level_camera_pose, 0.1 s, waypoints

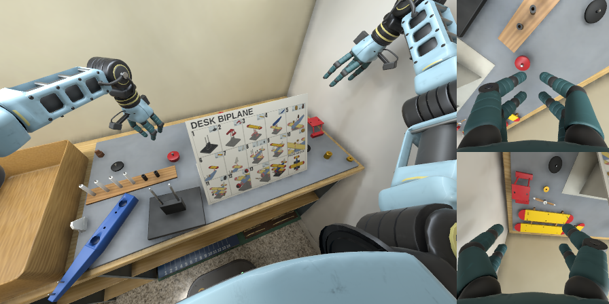R 402 275 580, -22 93 29, -86 -4 -51, 90, tips 19 -53 131, 19 53 131, -19 53 131, -19 -53 131. L -274 399 421, 6 99 11, -91 0 42, 19, tips 19 18 131, 19 -18 131, -19 -18 131, -19 18 131. Base. Head -21 50. Camera 574, 0 77 63, 100 0 0
R601569395478593529414496449090t500500500i500500500m500500500r500500500 L432600355506599511409500542019t500500500i500500500m500500500r500500500 B500500500 E500500

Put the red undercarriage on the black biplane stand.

R606594400484593533409499459090 L432600355505599511409500542019t500500501
